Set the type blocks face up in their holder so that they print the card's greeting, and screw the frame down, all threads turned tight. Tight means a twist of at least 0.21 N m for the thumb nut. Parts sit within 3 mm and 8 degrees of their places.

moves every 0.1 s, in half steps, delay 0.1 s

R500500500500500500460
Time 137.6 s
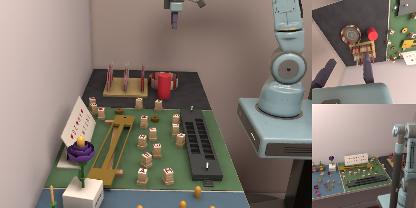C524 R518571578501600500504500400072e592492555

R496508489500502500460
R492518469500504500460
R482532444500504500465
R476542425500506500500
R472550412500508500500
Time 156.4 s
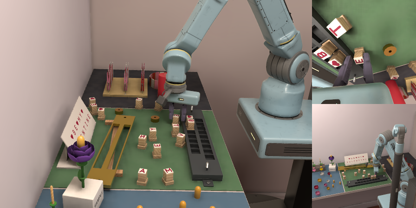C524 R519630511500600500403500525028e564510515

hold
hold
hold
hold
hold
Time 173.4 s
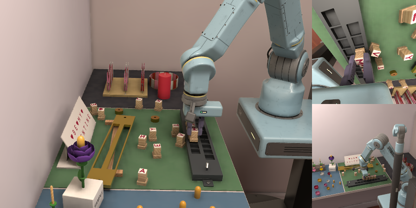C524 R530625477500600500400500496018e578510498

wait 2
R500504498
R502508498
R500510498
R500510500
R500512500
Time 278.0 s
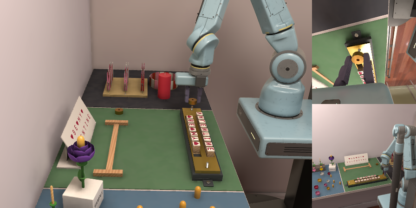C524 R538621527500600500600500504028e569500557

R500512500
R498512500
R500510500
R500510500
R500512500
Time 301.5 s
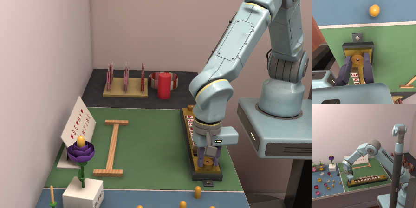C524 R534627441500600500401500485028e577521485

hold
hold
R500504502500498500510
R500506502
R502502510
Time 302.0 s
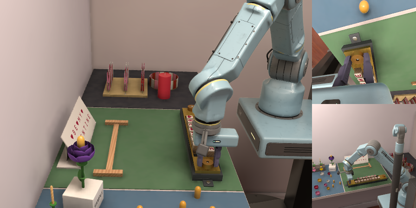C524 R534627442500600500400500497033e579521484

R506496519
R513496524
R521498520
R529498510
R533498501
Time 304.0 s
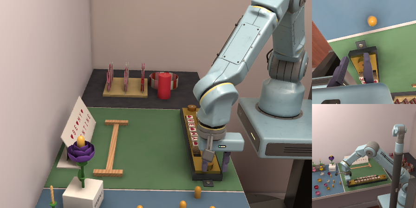C524 R536627437500600499400500496038e580522481

R496500531
R502500530
R506500529
R512500526
R521500520
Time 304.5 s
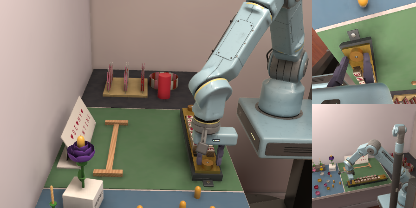C524 R534627445499600500400499496038e579520485

R529500510
R533500501
R534500495
R528500488
R521500481
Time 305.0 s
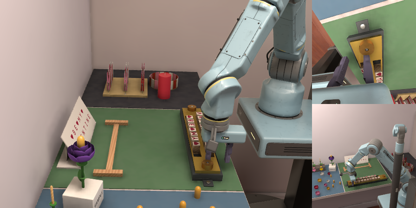C524 R541627447499600500400499497038e582517486

R515500472
R506500468
R497500468
R494500471
R489500474
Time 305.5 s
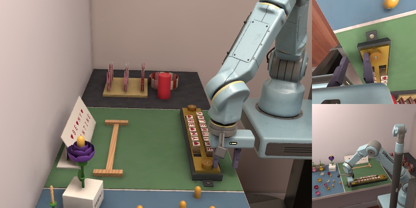C524 R544627441500600500400500496038e584519483

R480500482
R473500489
R469500496
R470500502
R474500511
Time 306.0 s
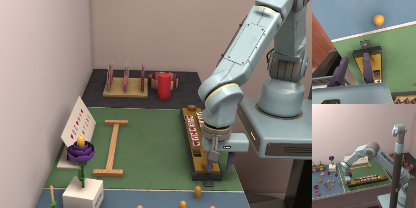C524 R539627436500600500400500496038e582522481

R477500519
R485500528
R495500534
R502500530
R506500527
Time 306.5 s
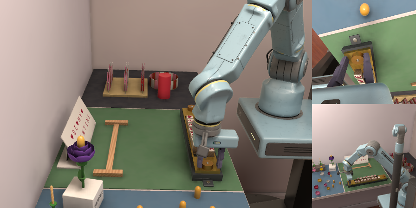C524 R534627442499600499400499496038e579521483

R513500524
R521500522
R529500512
R531500502
R531500494
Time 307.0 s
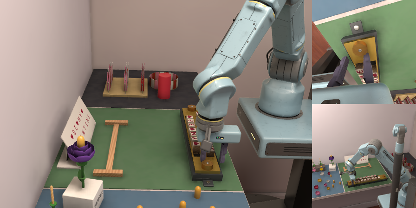C524 R538627447499600500400499497038e581518486

R528500488
R523500481
R517500472
R515500462e500508490
R513500452
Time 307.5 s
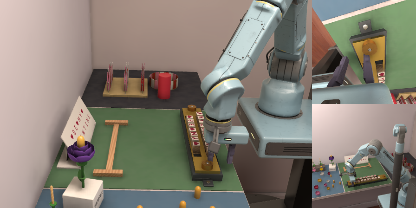C524 R541628447499600502400499498038e584518485

R509500445
R504500438
R493502438
R499504494502500500500 B500500500
hold
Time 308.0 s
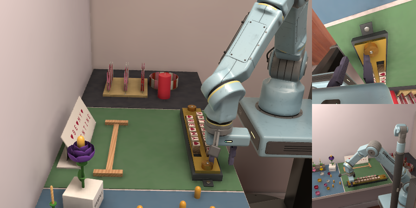C524 R542627445501600506400501500038e584520482

R494504491
hold
hold
hold
R494502493
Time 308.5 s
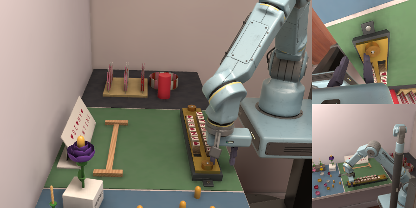C524 R543628446501600507400501500038e584519482

R495502495
hold
R497500496
R498500498
R498498498
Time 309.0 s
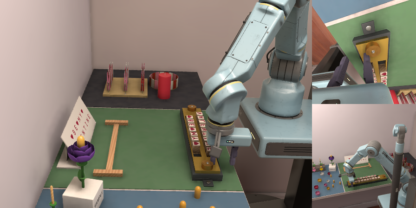C524 R543628446501600506400501500038e584519483

R500482500
R502466502
R502466500498492500500
R500480498500478500500
R499488494500450500500
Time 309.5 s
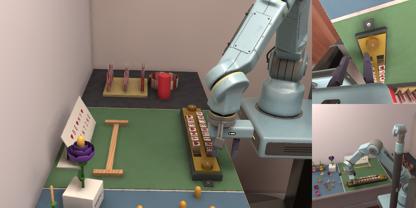C524 R543622446500600506400501495038e586516485

R500492490498426502500
R500494488498412502500
R500496488500406500500
R500496490500404500500
R500498490500406500500
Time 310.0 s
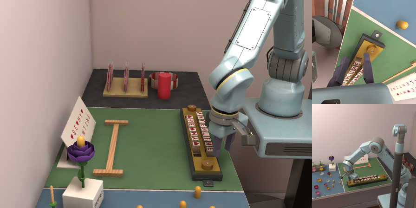C524 R543620443497600503431500427038e582514490

R502498491500404500500
R503500493500406500500
R503500495500404500500
R504500497502404500500
R502500502502406500500
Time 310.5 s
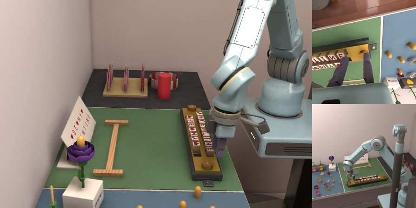C524 R544620441496600499516500401038e575514495

R502502502502404500500
R501502504502402500500
R501500504502406500500e463508526
R499500506502406500500
R495502507502404500500
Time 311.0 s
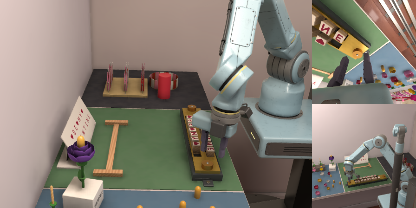C524 R544620442498600498588500453038e566515501

R493500507502404500500
R491500508502406502500
R489502508502408502500
R489504506502410502500
R491506504502434500500
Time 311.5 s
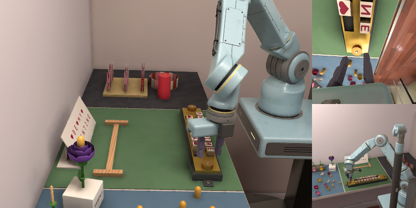C524 R542620444500600499592501540038e558518507

R495508503502464500500
R498508500500484500500
R500508500
R500506500
hold
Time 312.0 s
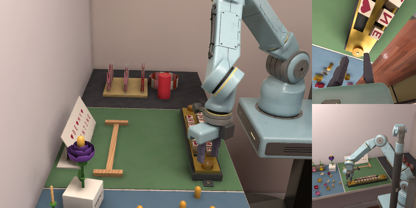C524 R541622444500600499578500562038e554520508

hold
hold
R500516502
R501530504500502500500
R496528501
R495516497500500500481
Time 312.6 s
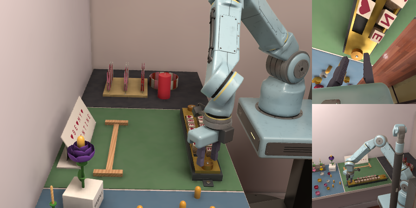C524 R541626445500600499579500561038e553522507

R497508496
hold
R500500500
hold
hold
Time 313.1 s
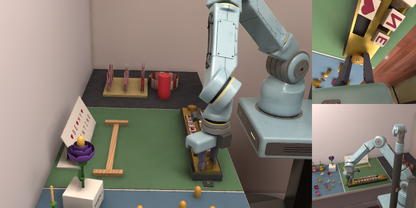C524 R540628444500600499579500561028e552524506

R500500500500504500500
R500500498500518500500
R500500500500500500500
hold
hold
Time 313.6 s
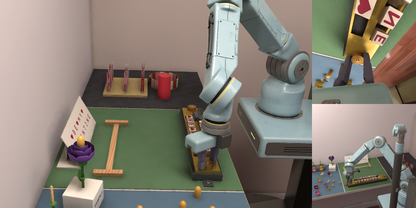C524 R540628444500600500580500560028e552524506

hold
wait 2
R498500498500504500500
R498500498500508502500
R497500496500508502500
hold
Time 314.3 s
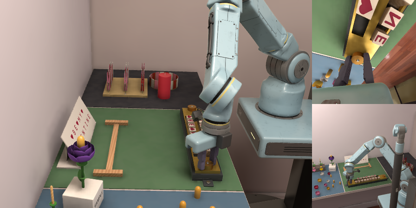C524 R540628444500600500581500559028e552524505

hold
R500500500500500500500
hold
hold
hold
R500500500500500500510
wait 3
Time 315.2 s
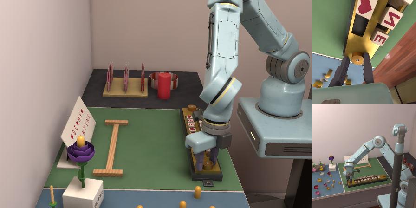C524 R540628444500600500581500559038e552524505

R500490498500502500500
R500466498498504500500
R497434496498502500534
R494404491
R488398480
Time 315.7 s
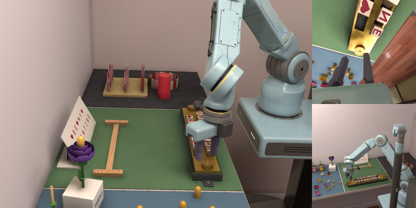C524 R540617444500600500582500557042e555520508

R474404463
R468422455
R474446463
R483468477
R490488490
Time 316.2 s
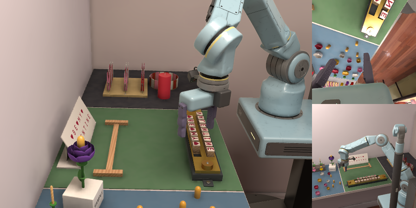C524 R534596435500600500582500557072e559517508

hold
R500500500
hold
hold
hold
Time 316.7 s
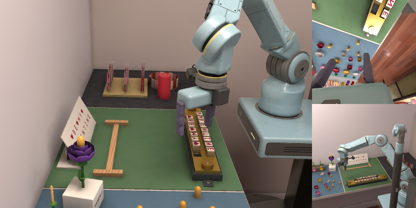C524 R533595434500600500582500557072e559517507

hold
hold
hold
hold
hold
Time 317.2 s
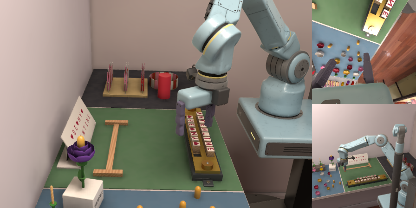C524 R533595434500600500582500557072e559517507

done
